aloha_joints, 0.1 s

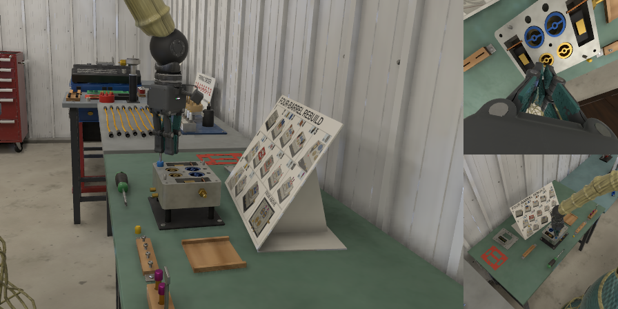R joints 155 9 6 124 -20 -34 63, 601 -216 153, -1 0 -100, -70 -72 1, 5. Torso joints 587. Base. Camera 447 -1247 413, 29 92 -26, 96 -28 6
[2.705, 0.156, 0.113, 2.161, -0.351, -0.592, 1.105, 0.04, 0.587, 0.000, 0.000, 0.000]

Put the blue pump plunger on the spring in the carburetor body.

[2.699, 0.156, 0.112, 2.161, -0.352, -0.586, 1.105, 0.00, 0.587, 0.000, 0.000, 0.000]
